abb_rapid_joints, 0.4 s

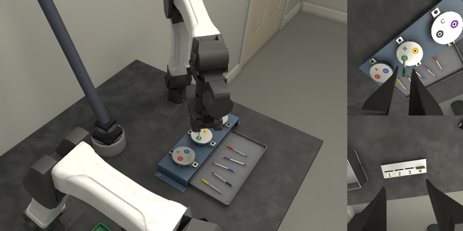R joints 0 28 71 84 89 0, 399 -294 118, -4 2 -100, 0 100 2, 75. L joints 44 4 100 75 90 -8, 242 128 122, 0 -1 -100, 79 61 -1, 26. Camera 529 -473 780, -38 61 -69, 85 53 0
T_ROB_R: MoveAbsJ [0.3,27.6,71.4,83.5,88.6,0.4], vmax, fine, tool0;
T_ROB_R: g_MoveTo 75.0;
T_ROB_L: MoveAbsJ [44.5,4.4,99.7,75.4,89.5,-8.0], vmax, fine, tool0;
T_ROB_L: g_MoveTo 26.0;

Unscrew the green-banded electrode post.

T_ROB_L: MoveAbsJ [50.6,2.0,103.0,75.5,89.6,-47.9], vmax, fine, tool0;
